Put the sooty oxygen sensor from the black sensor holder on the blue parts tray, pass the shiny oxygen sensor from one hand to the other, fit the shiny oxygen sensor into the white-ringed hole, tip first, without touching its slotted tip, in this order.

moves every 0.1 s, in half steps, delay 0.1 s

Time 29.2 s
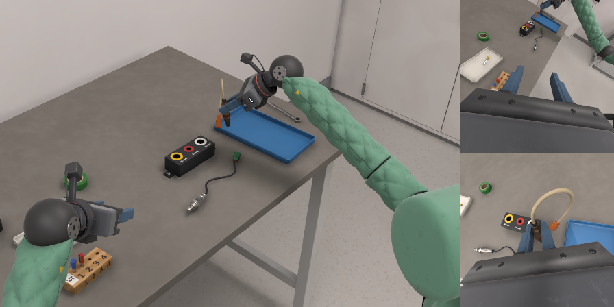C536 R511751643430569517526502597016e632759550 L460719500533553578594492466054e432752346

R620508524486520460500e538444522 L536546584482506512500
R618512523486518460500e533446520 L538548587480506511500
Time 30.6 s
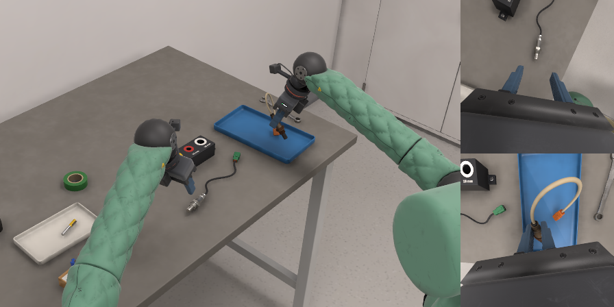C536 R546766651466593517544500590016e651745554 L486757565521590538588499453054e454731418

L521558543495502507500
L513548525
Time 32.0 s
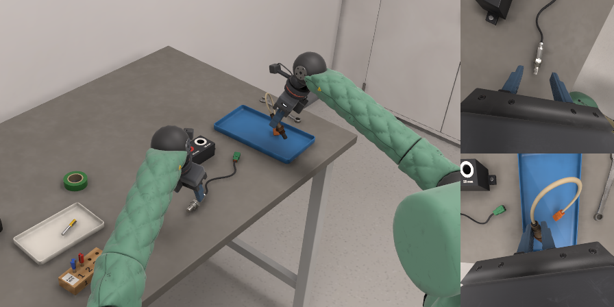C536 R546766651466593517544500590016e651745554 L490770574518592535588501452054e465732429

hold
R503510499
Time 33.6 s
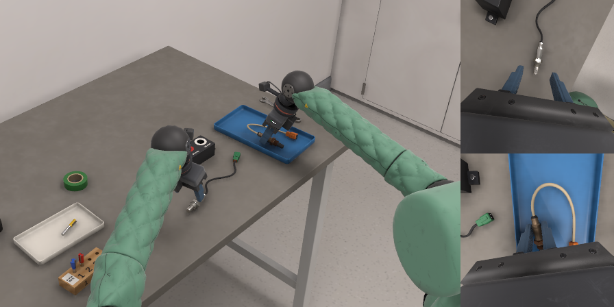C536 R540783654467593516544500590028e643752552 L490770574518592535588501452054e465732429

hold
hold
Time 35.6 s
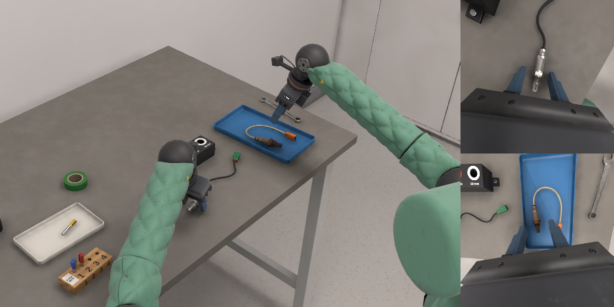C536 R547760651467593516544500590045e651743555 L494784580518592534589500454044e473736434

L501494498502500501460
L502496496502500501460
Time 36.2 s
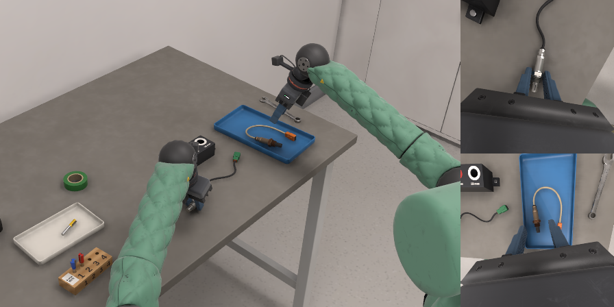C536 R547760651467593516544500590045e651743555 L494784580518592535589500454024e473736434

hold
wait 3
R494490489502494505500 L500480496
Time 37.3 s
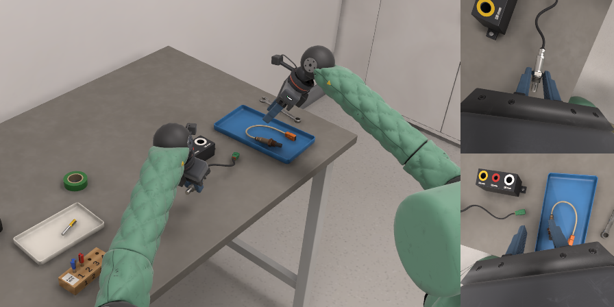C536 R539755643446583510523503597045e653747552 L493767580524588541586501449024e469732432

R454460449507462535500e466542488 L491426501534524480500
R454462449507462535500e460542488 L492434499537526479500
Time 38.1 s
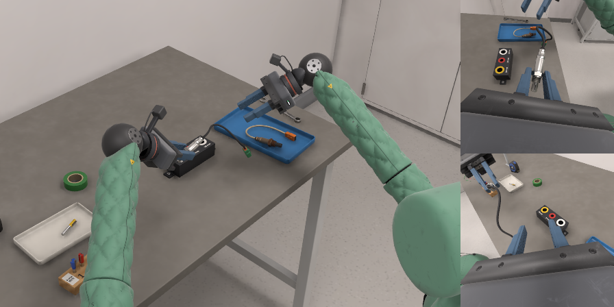C536 R520739622416548476468491594045e641763546 L489741581564547560562513423024e467744424

R461460447506462533500 L490444492534526480500
R462460445506462533500 L490446492532524481500
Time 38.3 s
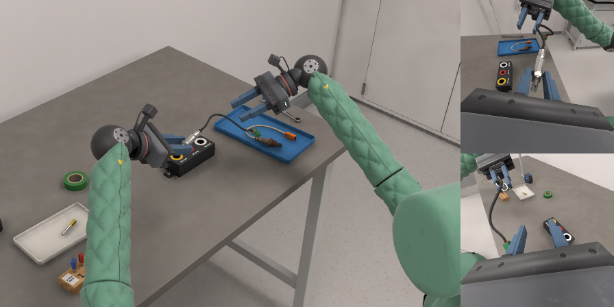C536 R516736616415539465457485589045e636766545 L487735580573535559556519419024e469746425

R463460443505462535500 L494454493528520484500
R463460443507460535500e408512497 L494464493522514490500
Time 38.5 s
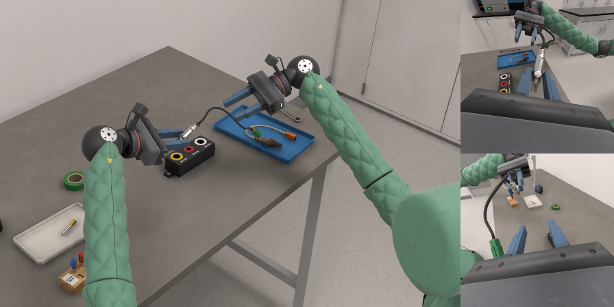C536 R512732611416529454447477582045e629768544 L486730580580524556550525417024e472746428

R465458444508460534500e406506498 L499474493514510493500
R464458442508462534500e406502498 L499484493
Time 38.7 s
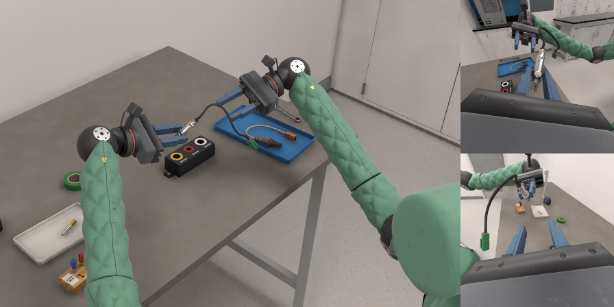C536 R508728605421520443439468573045e621770544 L486727579583517553547529417024e474745429

R463460439506462533500 L500492496
R461468438506466528500e425492499
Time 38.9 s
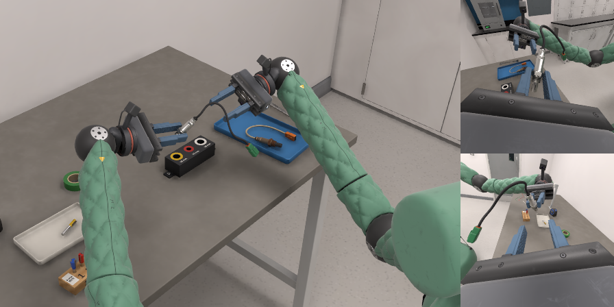C536 R504724599427512433435459563045e613771543 L486726579584515552547530417024e474745430

R462474441503474523500e456486506
R470484453503484514500e476488505
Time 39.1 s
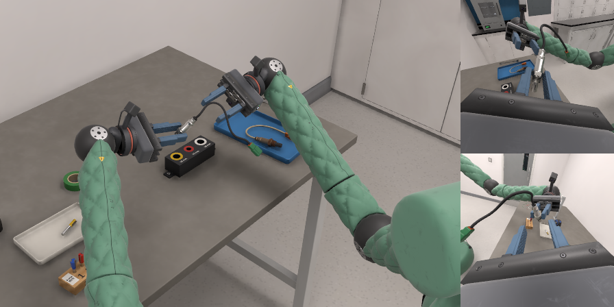C536 R500721593435507425432451554045e605771542 L485726579584515552547530417024e474745430

R481490468501494507500
R489494480 L502494496503500499500
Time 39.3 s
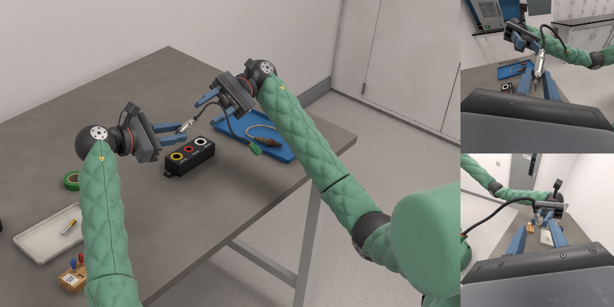C536 R497720589438505422432448551045e604770543 L486726579584516552547530417024e474745430

R496496490 L502496496
hold
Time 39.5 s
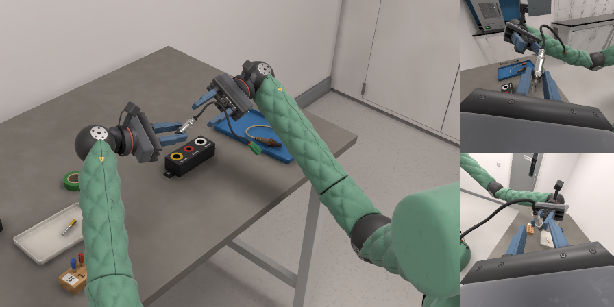C536 R496720587438504422432447551045e603771542 L486726579584515553547530417024e474745430

hold
hold
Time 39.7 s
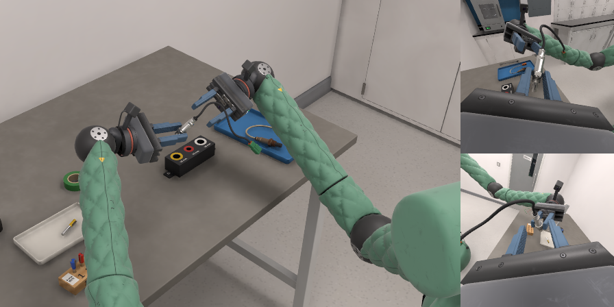C536 R496720587438504422432447551045e603771542 L486726579584515553547530417024e475745430

R502496496
hold
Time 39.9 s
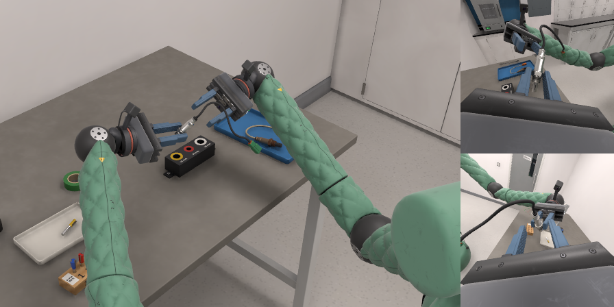C536 R496720587438504422432447551045e603771542 L486726579584515553547530417024e474745430

L500494496
hold
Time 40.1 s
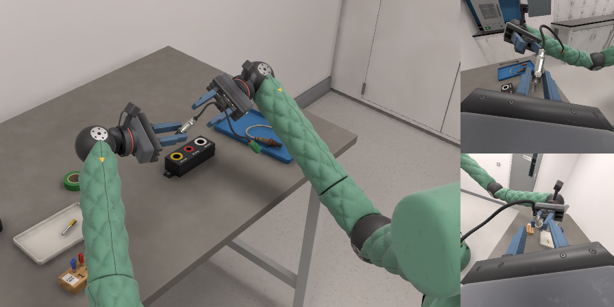C536 R496720587438504422432447551045e603771542 L486726579584515552547530417024e475745430

hold
R502496496500498500500 L502496496
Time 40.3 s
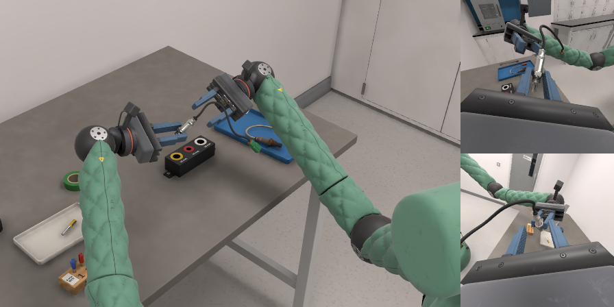C536 R496720587438504422432447551045e603771542 L486726579584515552547530417024e474745430

hold
R499496497500500500500
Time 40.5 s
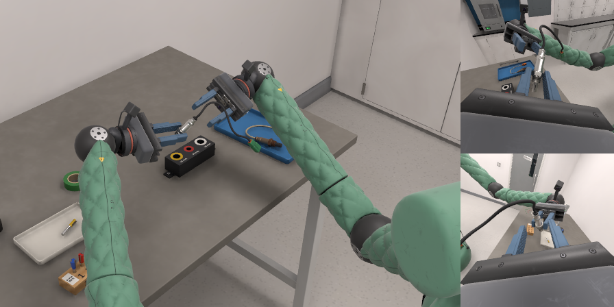C536 R496720587439504421432447551045e603771542 L486726579584515552547530417024e474745430

R497496492
R488498482
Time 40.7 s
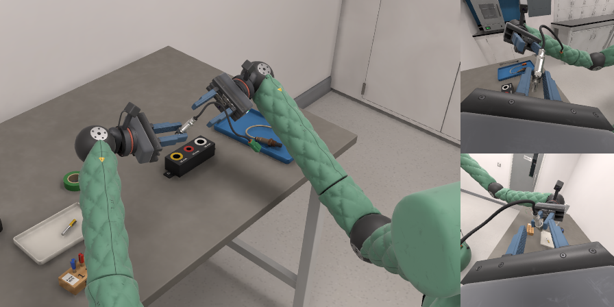C536 R496720587438504421432448551045e603771542 L486726579584515552547530417024e475745430

R480500470
R471500460501500498500
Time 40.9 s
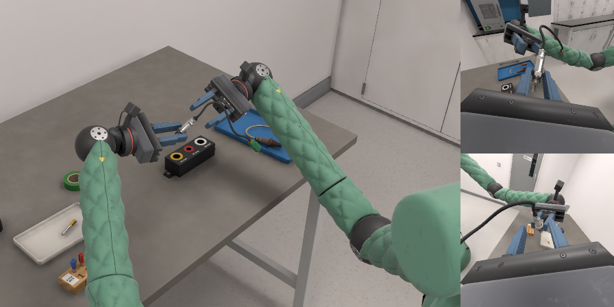C536 R494720585438504421432448551045e603771541 L486726579584515553547530417024e474745430

R468500457
R473498461
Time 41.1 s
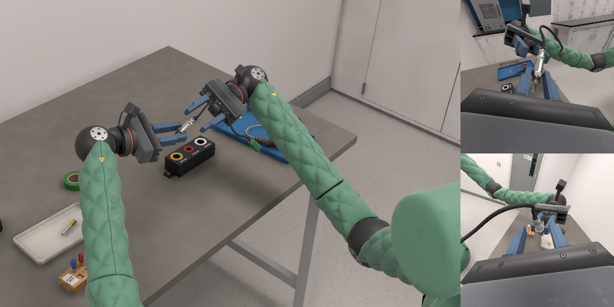C536 R491721581438505421431448551045e602773540 L486726579584515553547530417024e474745430

R482498471
R492496484
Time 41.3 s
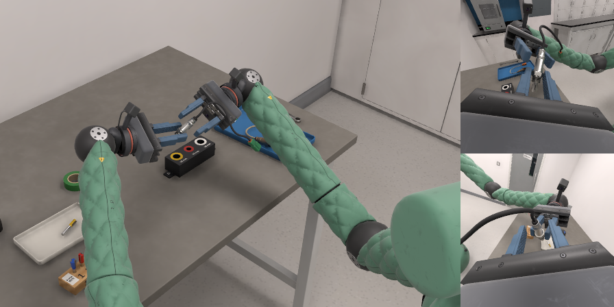C536 R488721578438505421431448551045e601774539 L486726579584515552547530417024e475745430

hold
R501496498500500500460
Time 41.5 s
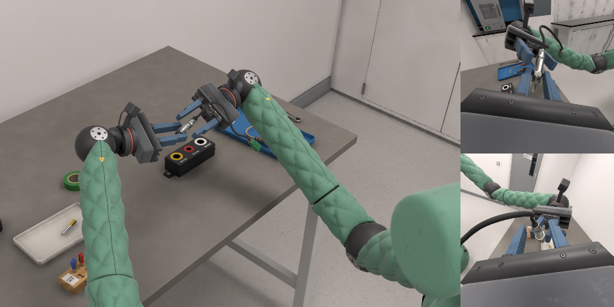C536 R488721577438505421431448551045e601775539 L486726579584515552547530417024e475745430

R501496498500500500460
R500496496500500500460
hold
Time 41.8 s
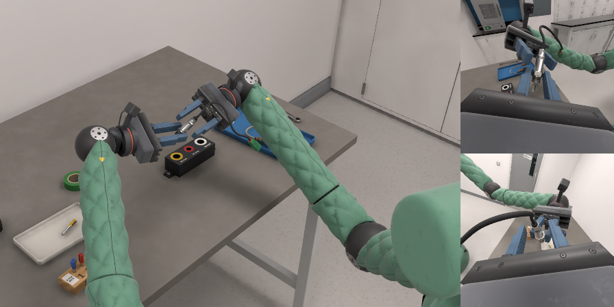C536 R487721577438505421431448551045e600775539 L486726579584515553547530417024e475745430

R502496496500500500476
hold
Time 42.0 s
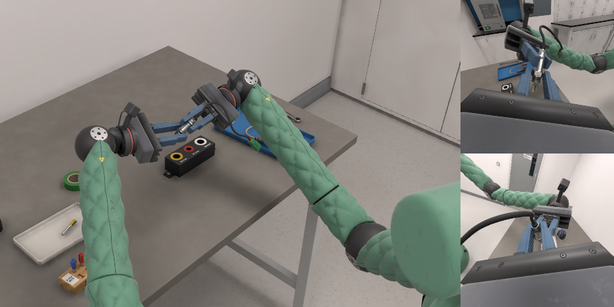C536 R487721577438505421431448551016e600775538 L486726579584515553547530417024e474745430

hold
L500496496500500500500
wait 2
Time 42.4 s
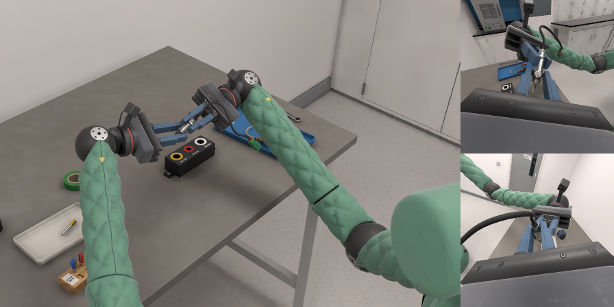C536 R487721577438505421431448551015e600775538 L486726579584515553547530417024e475745430

L500494496500500500526
hold
hold
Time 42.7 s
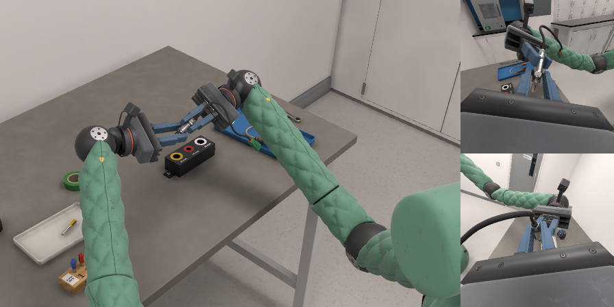C536 R487721577438504421431448551015e600775538 L486726579584515552547530417024e475745430

hold
hold
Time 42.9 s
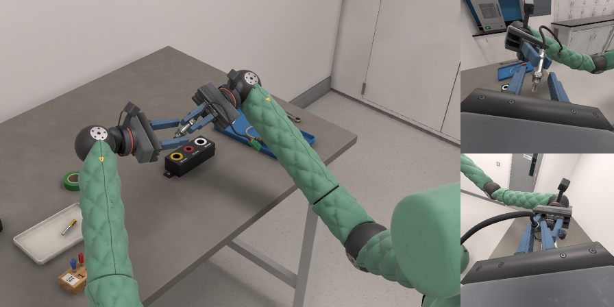C536 R488721577438505421431448551015e601775538 L486726579584515552547530417050e474745430

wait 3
L499496493
L488494488
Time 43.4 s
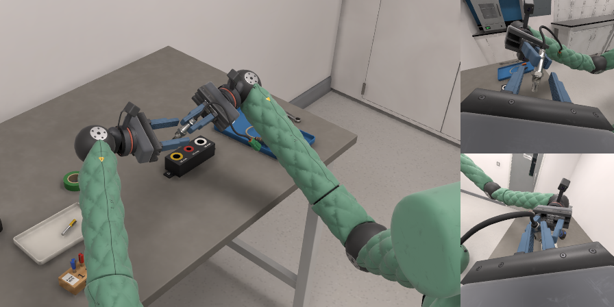C536 R488721577438505421431448551015e601775539 L486726579584515552547530417050e474745430

R500496496 L475492481
L461488473
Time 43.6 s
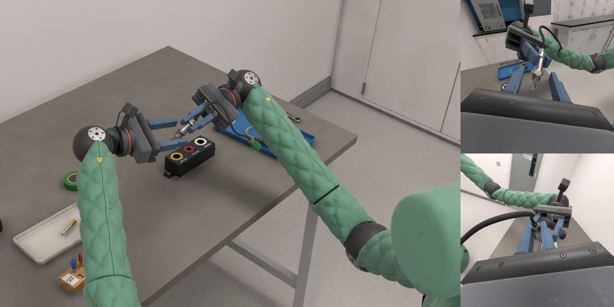C536 R488721577438505421431448551015e600775539 L484726578584515552547530417050e474745430

R500498500500502500500 L450486464
R502502516500506496500 L438484457
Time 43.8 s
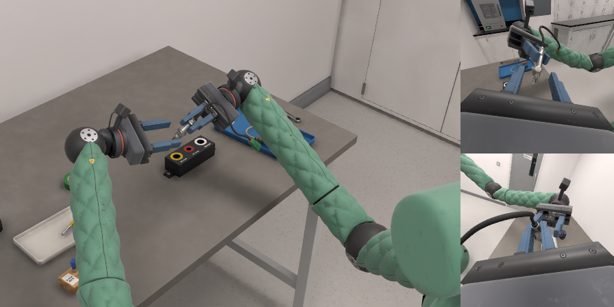C536 R487721577438505421431448551015e600775538 L479725575584515553547530417050e472745428

R504510536496512488500 L436484456
R507518561496520479500 L441484460
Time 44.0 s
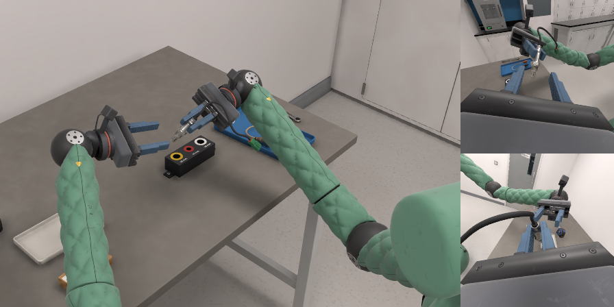C536 R487722579436506423431450553015e601774539 L473724571584515553547530417050e468745425

R509526582494526472500 L453486467
R510530595494532467500e516462530 L469490476
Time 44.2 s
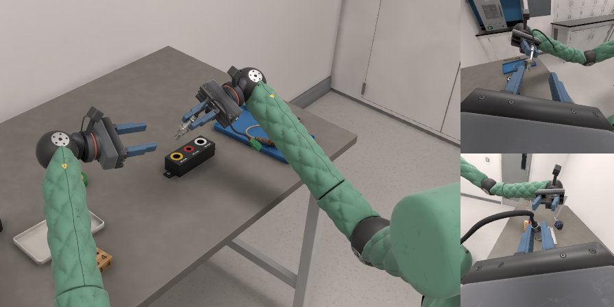C536 R488725587431510428432457559015e604772541 L466723567584515553547530417050e465744423

R510534602493534465500 L479492483
R509536608492536462500
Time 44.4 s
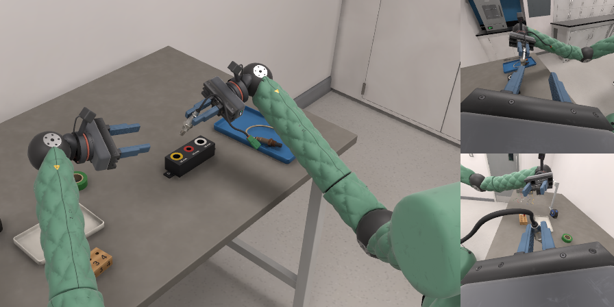C536 R489729597425517436434467568015e607769544 L464722565584515553547530417050e463744421

R511536609492536462500
R513538609493536460500 L502496496
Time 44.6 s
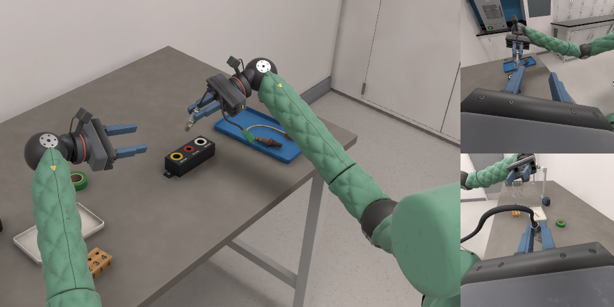C536 R489733609421526445440478577015e610764547 L463722565584515553547530417050e462744420

R514540608494536463500
R512546596495534465500 L500496496
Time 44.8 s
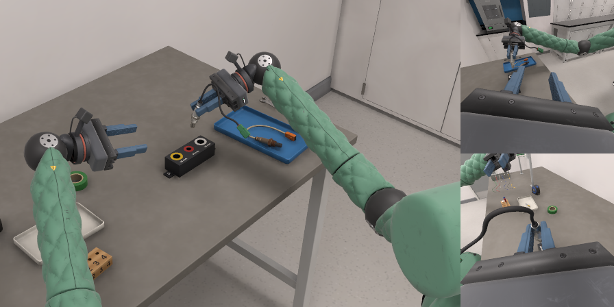C536 R490738621419536454447489584015e611758551 L463722565584515553547530417050e462744420

R511556578494528472500e474466515
R509564551497518481500e470486505
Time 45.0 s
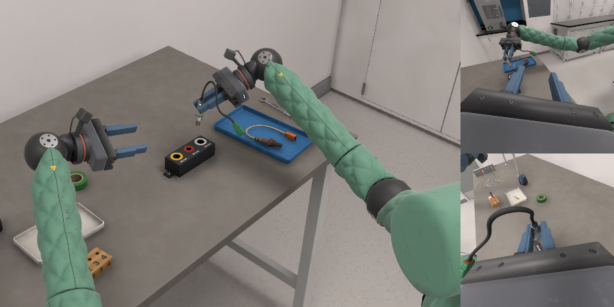C536 R492743631419544462456496590015e612753554 L463722565584515552547530417050e462744420

R506564528498512488500e472498499
R502550510e476504496
